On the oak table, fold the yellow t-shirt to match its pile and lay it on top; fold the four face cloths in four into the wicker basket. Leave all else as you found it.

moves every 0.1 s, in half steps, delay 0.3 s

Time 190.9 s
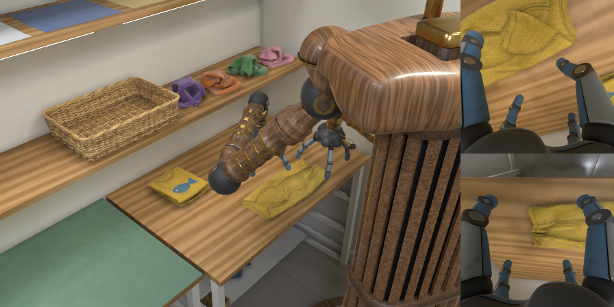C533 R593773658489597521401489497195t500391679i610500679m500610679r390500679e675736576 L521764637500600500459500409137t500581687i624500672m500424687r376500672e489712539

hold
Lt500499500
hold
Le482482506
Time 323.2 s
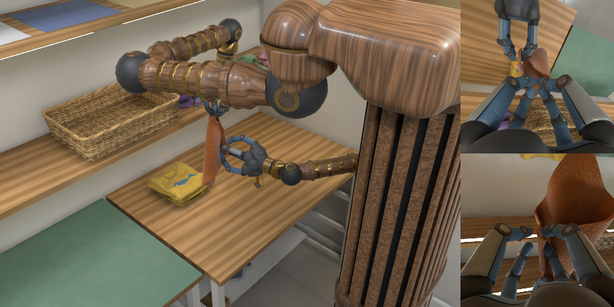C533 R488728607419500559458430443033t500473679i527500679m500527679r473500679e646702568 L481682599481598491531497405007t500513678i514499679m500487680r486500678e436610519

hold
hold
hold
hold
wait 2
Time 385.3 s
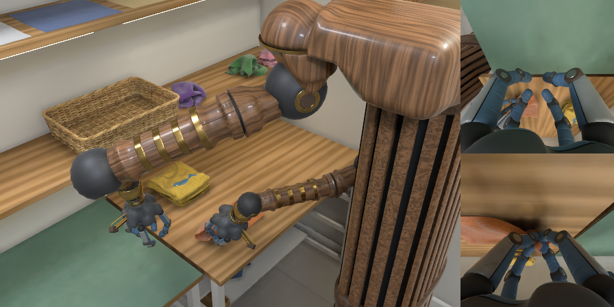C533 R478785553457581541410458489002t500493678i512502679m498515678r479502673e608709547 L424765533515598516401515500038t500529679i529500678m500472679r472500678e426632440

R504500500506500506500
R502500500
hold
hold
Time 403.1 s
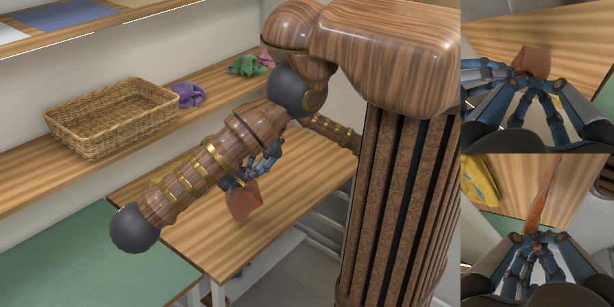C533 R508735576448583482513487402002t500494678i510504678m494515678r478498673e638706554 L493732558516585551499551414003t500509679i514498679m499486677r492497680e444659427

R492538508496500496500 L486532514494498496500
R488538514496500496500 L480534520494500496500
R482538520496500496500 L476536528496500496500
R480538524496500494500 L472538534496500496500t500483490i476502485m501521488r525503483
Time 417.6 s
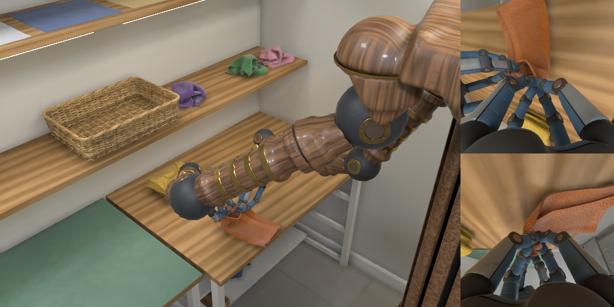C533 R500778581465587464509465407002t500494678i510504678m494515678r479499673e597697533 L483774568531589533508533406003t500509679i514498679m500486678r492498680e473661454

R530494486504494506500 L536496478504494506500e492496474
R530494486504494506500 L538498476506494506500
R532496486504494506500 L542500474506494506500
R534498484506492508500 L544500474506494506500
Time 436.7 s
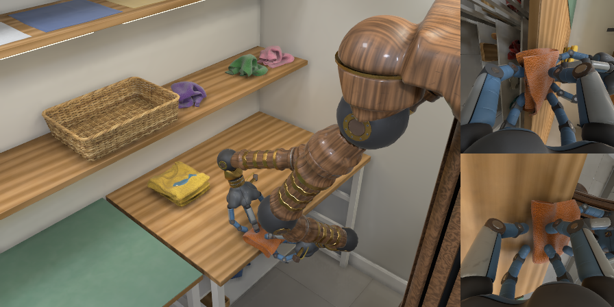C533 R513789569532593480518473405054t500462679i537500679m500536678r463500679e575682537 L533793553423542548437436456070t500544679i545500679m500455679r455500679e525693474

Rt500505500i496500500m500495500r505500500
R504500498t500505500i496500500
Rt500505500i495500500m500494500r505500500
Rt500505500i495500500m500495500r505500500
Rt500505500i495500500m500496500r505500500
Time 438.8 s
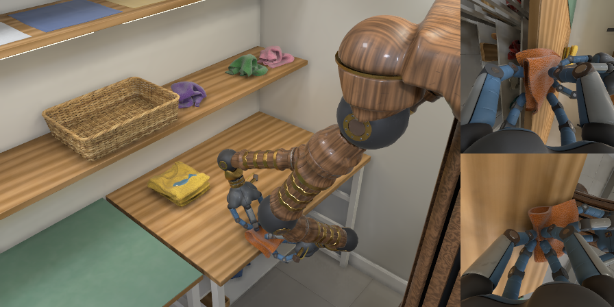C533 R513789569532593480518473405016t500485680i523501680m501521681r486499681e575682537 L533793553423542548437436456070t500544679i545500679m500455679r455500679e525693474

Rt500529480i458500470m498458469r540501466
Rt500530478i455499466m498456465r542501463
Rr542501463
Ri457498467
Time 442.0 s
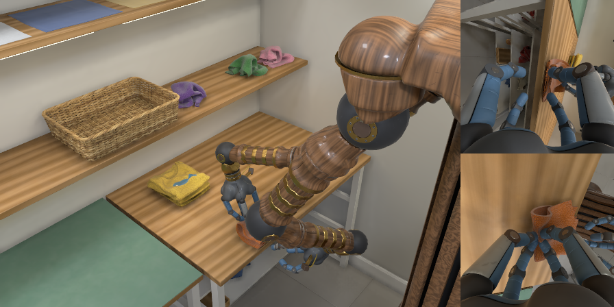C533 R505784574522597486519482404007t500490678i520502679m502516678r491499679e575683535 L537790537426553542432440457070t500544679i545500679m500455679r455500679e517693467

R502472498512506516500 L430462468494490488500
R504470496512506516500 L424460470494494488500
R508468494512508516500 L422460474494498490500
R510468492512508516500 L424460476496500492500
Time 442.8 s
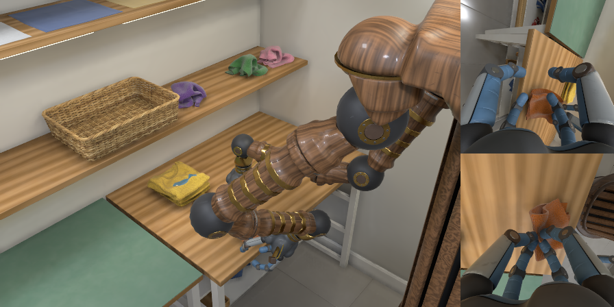C533 R504772574498600503512503401006t500490678i520501679m502516678r491498679e596697522 L509775523435569531426449456070t500544679i545500679m500455679r455500679e484674453

R508466490510504514500 L440468486494510492500
R508466492510504512500 L444468488494512492500
R508466492510504512500 L448470490494512490500e460434460
R508468494510504512500 L450472490494512490500e470448442
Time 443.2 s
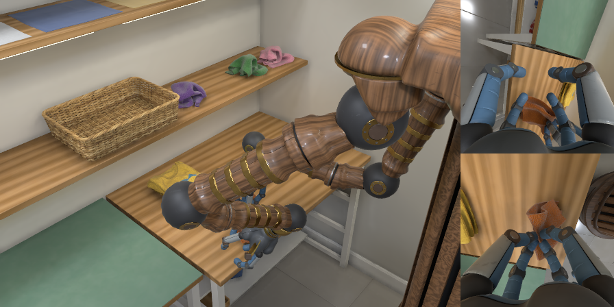C533 R505764572487599511508512401006t500490678i519501678m502515678r491498679e607702519 L494768519441574533420453463070t500544679i545500679m500455679r455500679e469659444

R506470492508504510500 L454474490494512492500e478460436
R506470490508504510500 L458474492494514492500e482462436
R504470492508502510500 L460476494494514492500e488466444
R504472494508502508500i459499468 L464478494494512492500e492472450
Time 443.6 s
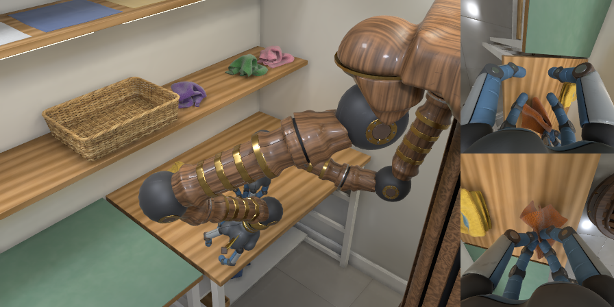C533 R506757570479596519503520402006t500490678i519501678m502515678r491498679e616705518 L482762517450579534414457472070t500544679i545500679m500455679r455500679e460645435

R504474494506502508500 L468480494494512494500e494476454
R506478496506502508500 L470482496494512494500e496478462
R506480496506502506500 L474484496496510494500e492470480
R504482494504502506500 L478486498496508496500e488464496
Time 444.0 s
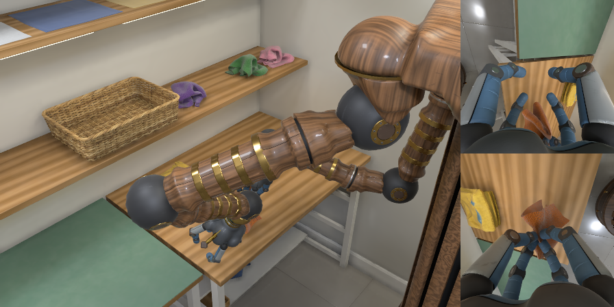C533 R506751569473593525500526403006t500490678i519501678m502515678r491498679e621706518 L474757515458584535409461483070t500544679i545500679m500455679r455500679e457638422

R502490496502502504500 L488492498498506498500e492476502
hold
hold
hold
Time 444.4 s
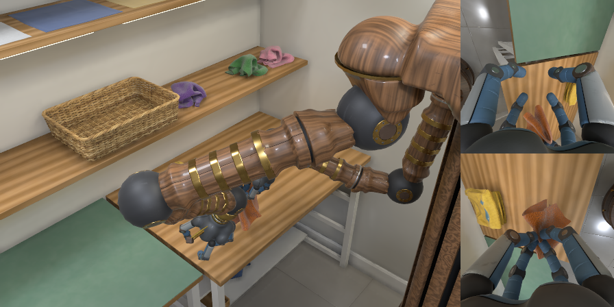C533 R506747568470591529497529404006t500490678i519501678m502515678r491498679e625707518 L468754514464586535407464491070t500544679i545500679m500455679r455500679e456631417

hold
hold
R504498502
hold
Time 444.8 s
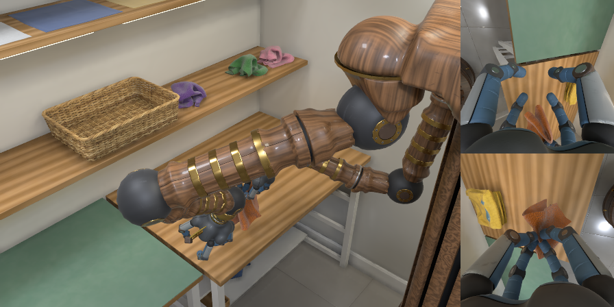C533 R506747568470591529497529404006t500490678i519501678m502515678r491498679e625707518 L468754514464586535407465492070t500544679i545500679m500455679r455500679e455630417

hold
hold
hold
hold
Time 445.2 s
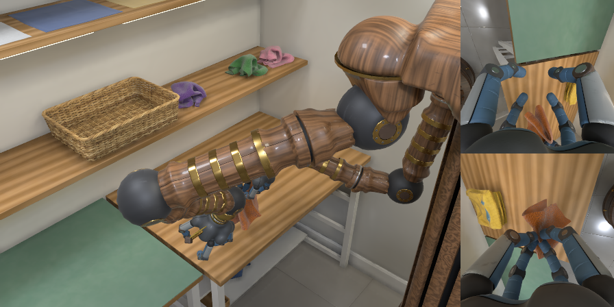C533 R506747568470591529497529404006t500490678i519501678m502515678r491498679e625707518 L468754514464586535407465492070t500544679i545500679m500455679r455500679e455630417

hold
hold
hold
hold
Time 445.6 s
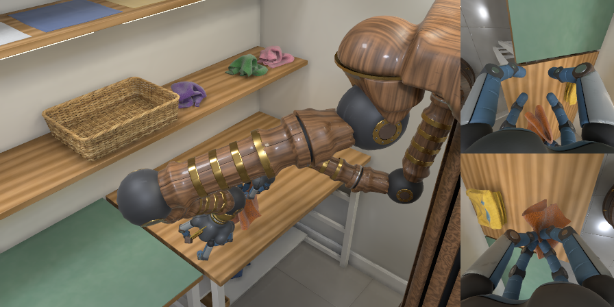C533 R506747568470591529497529404006t500490678i519501678m502515678r491498679e625707518 L468754514464586535407465492070t500544679i545500679m500455679r455500679e455630417

hold
hold
hold
hold
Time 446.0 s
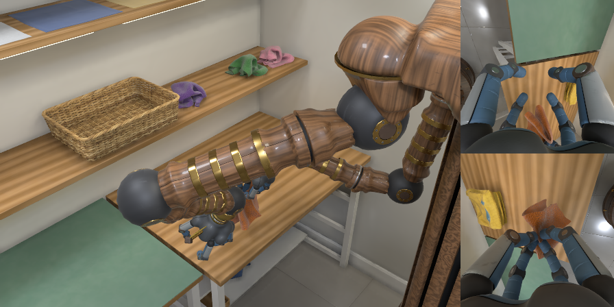C533 R506747568470591529497529404006t500490678i519501678m502515678r491498679e625707518 L468754514464586535407465492070t500544679i545500679m500455679r455500679e455630417

hold
hold
hold
hold
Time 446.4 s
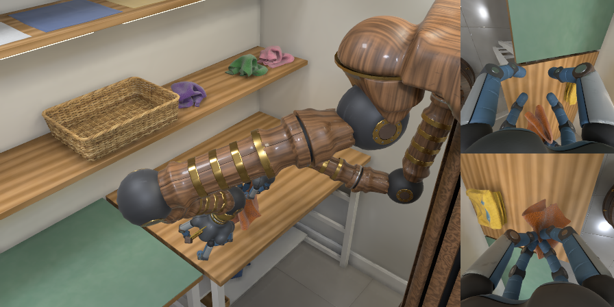C533 R506747568470591529497529404006t500490678i519501678m502515678r491498679e625707518 L468754514464586535407465492070t500544679i545500679m500455679r455500679e455630417

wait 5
R498480498502500502500
R492462494504500504500
R490450492506500506500
R488446492506500506500
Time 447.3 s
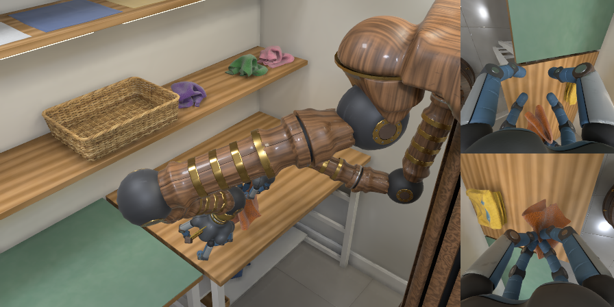C533 R506747568470591529497529404006t500490678i519501678m502515678r491498679e625707518 L468754514464586535407465492070t500544679i545500679m500455679r455500679e455630417

R484440492506502506500
R484434490506502506500
R484428488506500508500
R482424490508500508500
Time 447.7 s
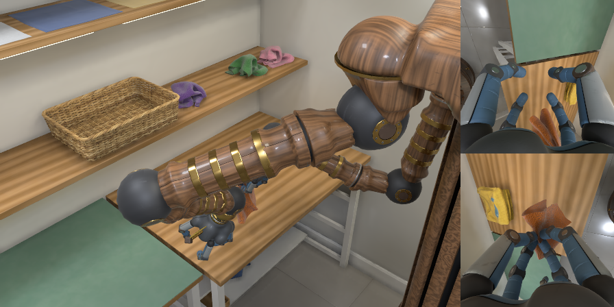C533 R503737567466589532496533406006t500490678i519501678m502515678r491498679e623707517 L468754514464586535407465492070t500544679i545500679m500455679r455500679e455630417

R480420490508500508500e462490482
R478416490508500510500
R478414488510500510500
R478412490510502510500
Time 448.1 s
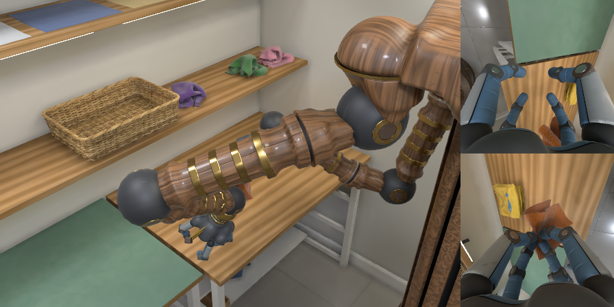C533 R499721564462585537494537407006t500490678i519501678m502515678r491498679e618705516 L468754514464586535407465492070t500544679i545500679m500455679r455500679e455630417

R478408490510500510500
R478408490510500510500
R478408490510500510500
R480408490510500510500
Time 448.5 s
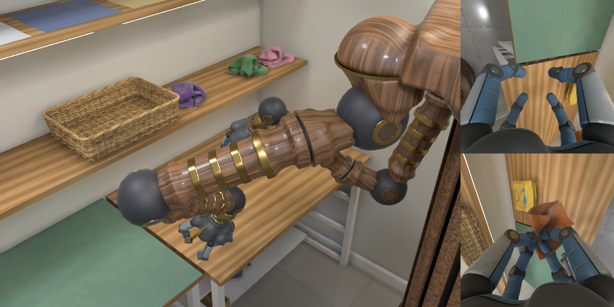C533 R493702562456579542491543410006t500489678i519501678m502515678r491498679e610703512 L468754514464586535407465492070t500544679i545500679m500455679r455500679e455630417

R480408492510502510500e450476480
R482408494510502512500e450474480
R482412494510500512500e454476486
R482416496510500510500e454474490
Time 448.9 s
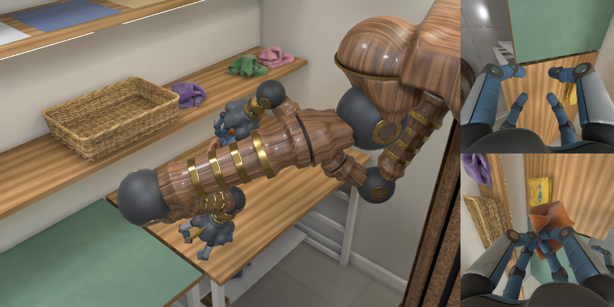C533 R487682560451573547488548413006t500489678i519501678m502515677r491498679e599699510 L468754514464586535407465492070t500544679i545500679m500455679r455500679e455630417

R484418496510500510500e456472490 L502496500
R486422496510500510500e460474490
R488428496508500510500m498460468
R488432496508500508500
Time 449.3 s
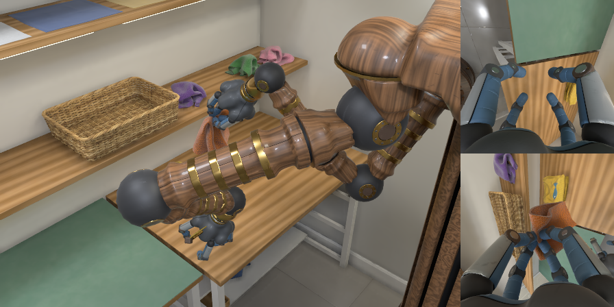C533 R482662559446566552484553417006t500489678i519501678m502515677r491498679e589693506 L468754514464586535407465492070t500544679i545500679m500455679r455500679e455630417

R490436496508500508500
R490442496506500508500
R492450498506500508500
R494458498506500506500
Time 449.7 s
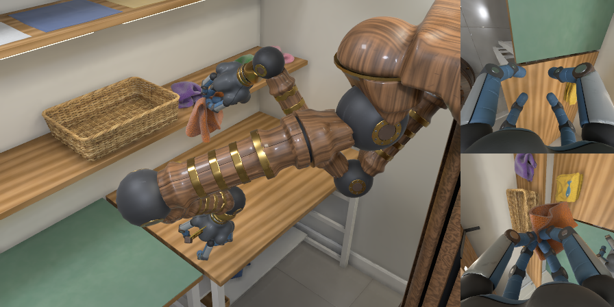C533 R478646559442559556481557420006t500489678i519501678m502515677r491498679e581688504 L468754514464586535407465492070t500544679i545500679m500455679r455500679e455630417

R500474500
hold
R504498500
hold
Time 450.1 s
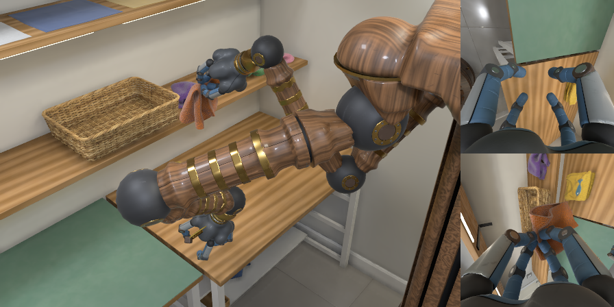C533 R476635558439554559478560423006t500489678i518501678m502515677r491498679e575684504 L468754514464586535407465492070t500544679i545500679m500455679r455500679e455630417

hold
B501500500
B507501500
B517502500
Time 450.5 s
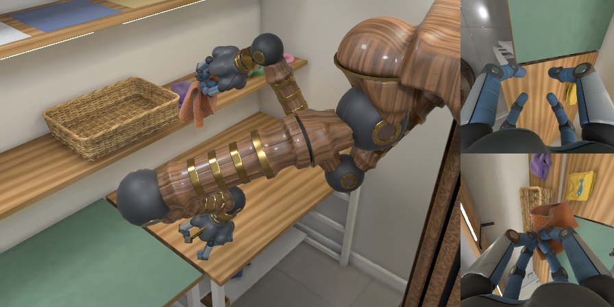C533 R476634558439553559478560423006t500489678i518501678m502515677r491498679e575683504 L468754514464586535407465492070t500544679i545500679m500455679r455500679e455630417

B526502501
B533503501
B539504501
B542504500
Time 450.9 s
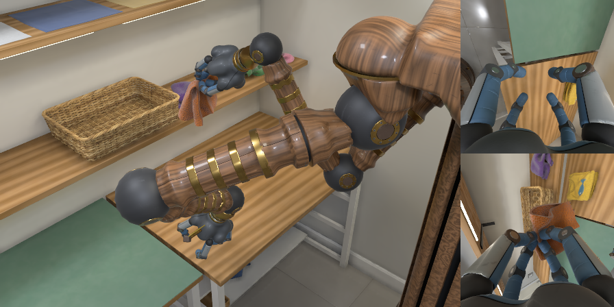C533 R474633559439553559478560423006t500489678i518501678m502515677r491498679e572683506 L466754516464586535407464492070t500544679i545500679m500455679r455500679e452630419

B543503501
B542504501
B539504501
B535503500
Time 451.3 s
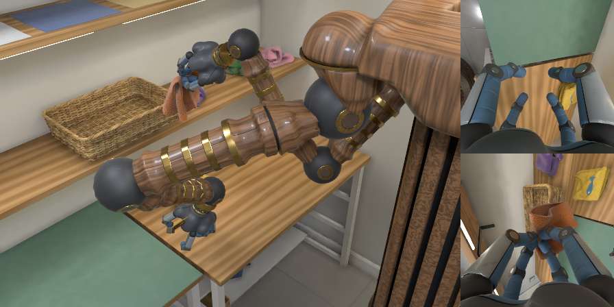C533 R459634571439553559478560423006t500489678i518501678m502515677r491498679e559683516 L452755527464587535407465492070t500544679i545500679m500455679r455500679e440630429

B529502500
B521502500
B512501500
hold
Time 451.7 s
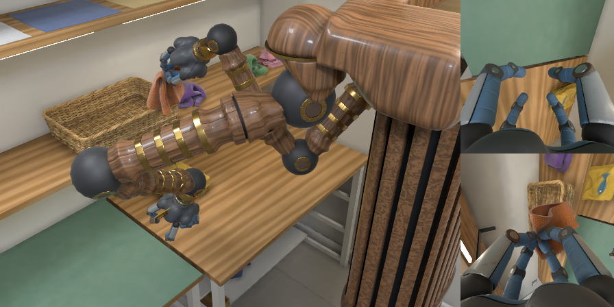C533 R446634581439553558479560423006t500489678i518501678m502515677r491498679e545683527 L438754537464587535407465491070t500544679i545500679m500455679r455500679e426630439

hold
hold
hold
hold
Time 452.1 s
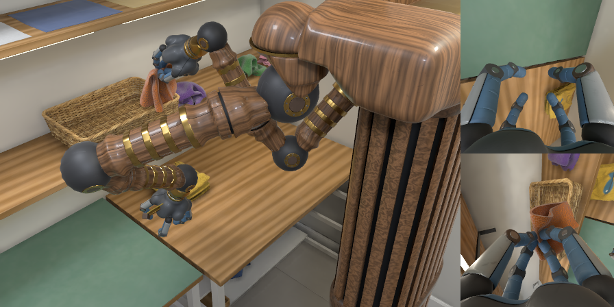C533 R441634585439553558479560423006t500489678i518501678m502515677r491498679e541683531 L433754541464587535407465492070t500544679i545500679m500455679r455500679e421630443

hold
hold
hold
hold
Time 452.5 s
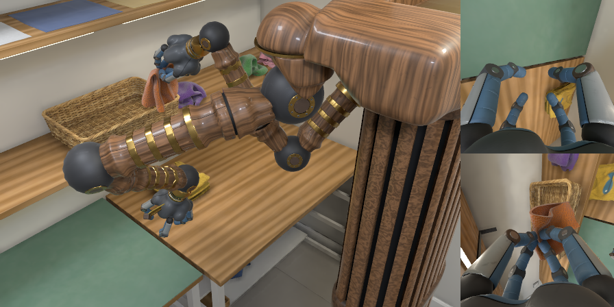C533 R442634584439553559478560423006t500489678i518501678m502515677r491498679e541683531 L434754541464586535407464491070t500544679i545500679m500455679r455500679e422630443

hold
hold
hold
hold
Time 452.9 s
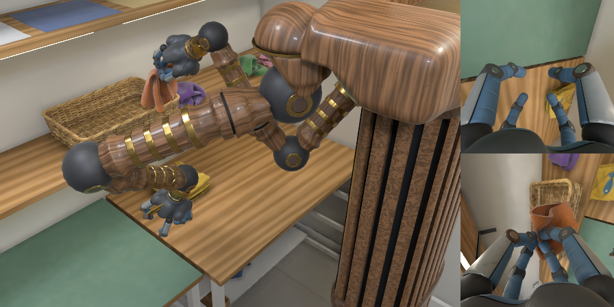C533 R441634585439553559478560423006t500489678i518501678m502515677r491498679e541683531 L434754541464586535407465491070t500544679i545500679m500455679r455500679e421630443

hold
hold
hold
hold
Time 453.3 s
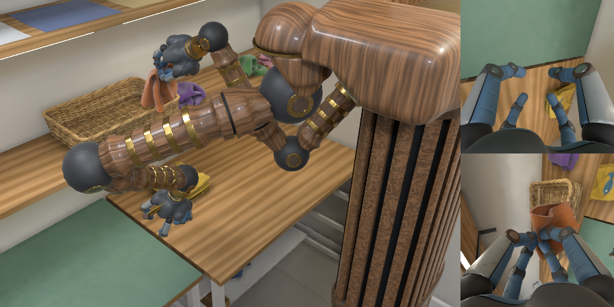C533 R441634585439553559479560423006t500489678i518501678m502515677r491498679e541683531 L434754541464586535407465491070t500544679i545500679m500455679r455500679e421630443

hold
R494498510
R484496520
R478496524
R476496526
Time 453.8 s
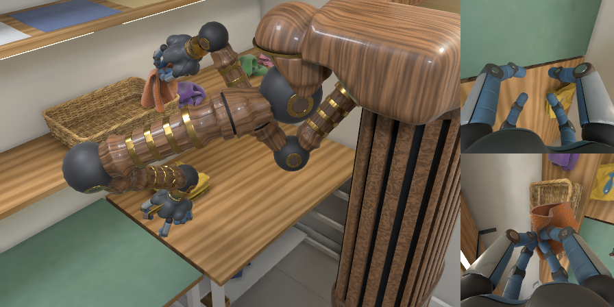C533 R441634584439553559478560423006t500489678i518501678m502515677r491498679e541683531 L434754541464586535407465491070t500544679i545500679m500455679r455500679e421630443

R474496530
R472498534
R470500534498500500500
R468504536
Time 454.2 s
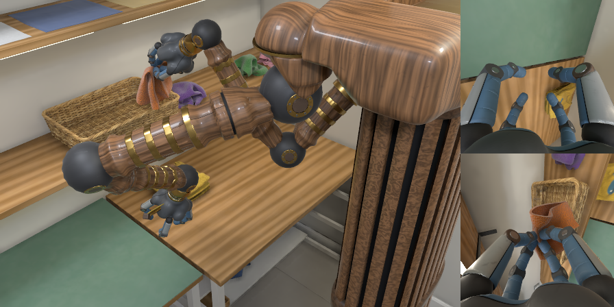C533 R436634589439553559479560423006t500489678i518501678m502515677r491498679e538681533 L434754541464586535407465491070t500544679i545500679m500455679r455500679e421630443

R468510536498500500500e480482510
R470516534498500498500
R472520532496500496500
R476524532492500494500
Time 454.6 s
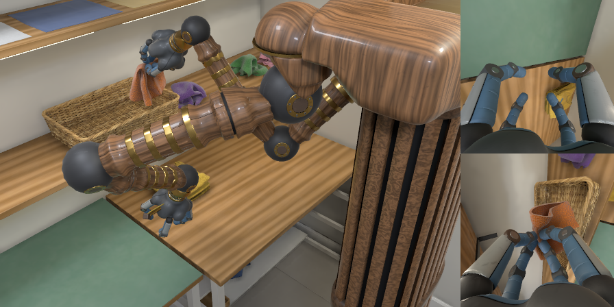C533 R428634597440554558479559422006t500489678i518501678m502515677r491498679e533677537 L434754541464586535407465491070t500544679i545500679m500455679r455500679e422630443

R480530526490500492500
R486532520490500490500
R492532512490500490500
R498534506490500492500
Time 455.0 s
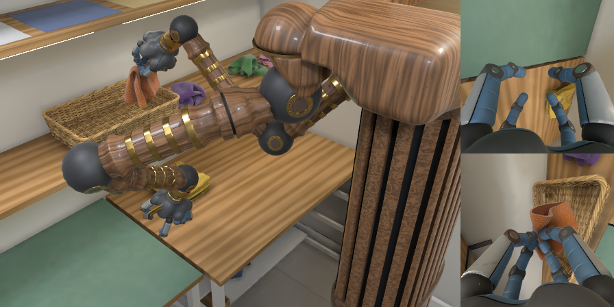C533 R421639605442559556481557420006t500489678i519501678m502515677r491498679e529673539 L434754541464586535407465491070t500544679i545500679m500455679r455500679e421630443

R504532502490500492500
R506530500492500492500e492490498
R508528498492500492500
R508526494492500492500
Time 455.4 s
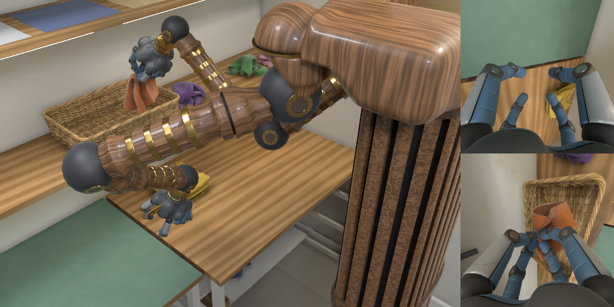C533 R418648608447567551485552416006t500489678i519501678m502515677r491498679e527671542 L434754541464586535407465491070t500544679i545500679m500455679r455500679e421630443

R508522494494500492500
R508518496494500494500
R506508498
hold
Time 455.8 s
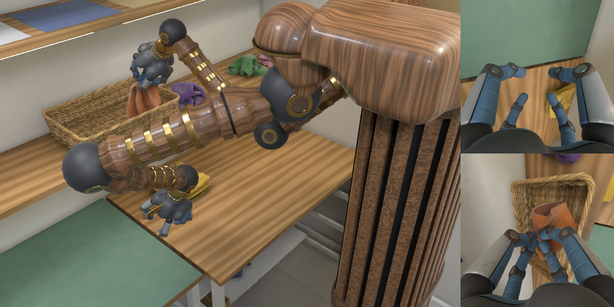C533 R419655607452574547488548413006t500490678i519501678m502515677r491498679e526670541 L434754541464586535407465491070t500544679i545500679m500455679r455500679e422630443

hold
hold
R504498500
hold
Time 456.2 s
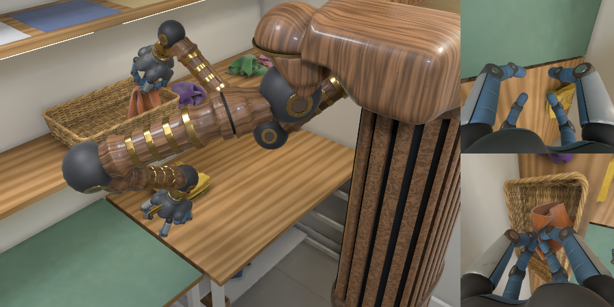C533 R419658606454576545489546412006t500490678i519501678m502515677r491498679e526670541 L434754541464586535407465491070t500544679i545500679m500455679r455500679e422630443

hold
R500504506
R494510512
R488516520
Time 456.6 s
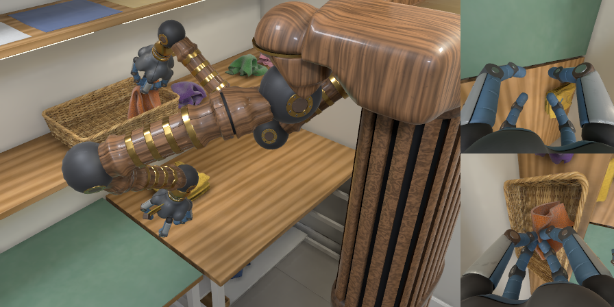C533 R419658606454576545489546412006t500490678i519501678m502515677r491498679e526670541 L434754541464586535407465491070t500544679i545500679m500455679r455500679e422630443

R484520524
R482522526
R482524528502500502500
R480526530
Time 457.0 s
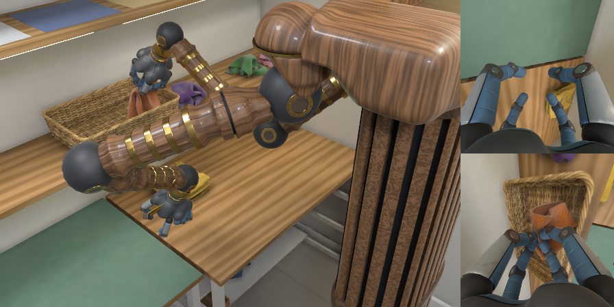C533 R417660609454576545489546412006t500490678i519501678m502515677r491498679e526670543 L434754541464586535407465491070t500544679i545500679m500455679r455500679e422630443

R478528532e492490514
R476528532e490486514
R474530532e490486518
R474530534e488484522
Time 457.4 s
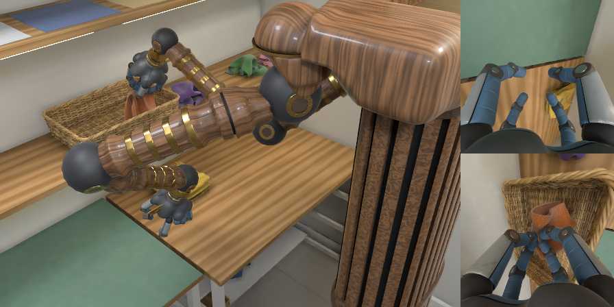C533 R412666615454576546489546412006t500490678i519501678m502515677r491498679e525669546 L434754541464586535407465491070t500544679i545500679m500455679r455500679e422630443

R474532534e486480522
R474530532498498500500
R474528532
R476526530498500498500
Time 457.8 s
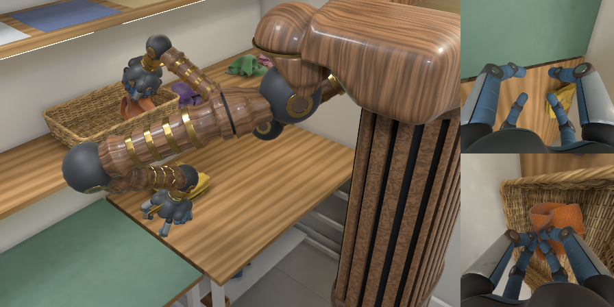C533 R406673623454576546489546412006t500490678i519501678m502515677r491498679e523666550 L434754541464586535407465491070t500544679i545500679m500455679r455500679e422630443

R478524528496500498500
R480520526496500498500
R482520522
R484516520498500498500
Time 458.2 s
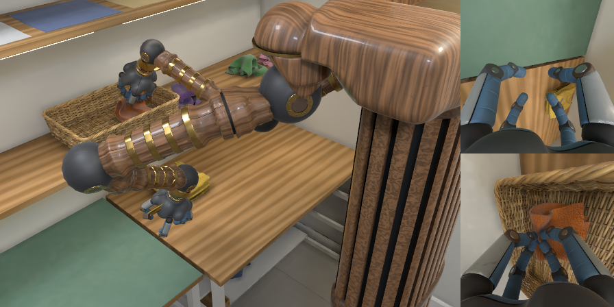C533 R399681630455577544490545411006t500490678i519501678m502515677r491498679e520661555 L434754541464586535407465491070t500544679i545500679m500455679r455500679e422630443

R488514516498500498500
R494506512498500498500
R502502504
hold
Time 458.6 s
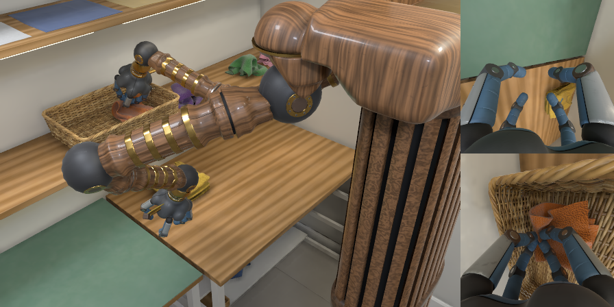C533 R394686635456579543491543410006t500490678i519501678m502515677r491498679e517655560 L434754541464586535407465491070t500544679i545500679m500455679r455500679e422630443

hold
hold
hold
Rt500527480i461499470m498461469r540502465
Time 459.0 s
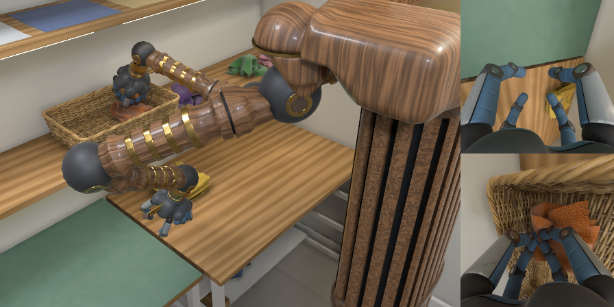C533 R393687637457580542491543410006t500490678i519501678m502515677r491498679e516653562 L434754541464586535407465491070t500544679i545500679m500455679r455500679e422630443

Rt500514488i474499482m498475482r524502479
R504498500t500494498i496499496m498499496r497502495
Rt500484501i509499501m498513501r482502500
Rt500482502i511499501m499515502r480503501
Rt500483503i511499502m499515503r480503503
Rt500494501i505500501m500506502r491501502
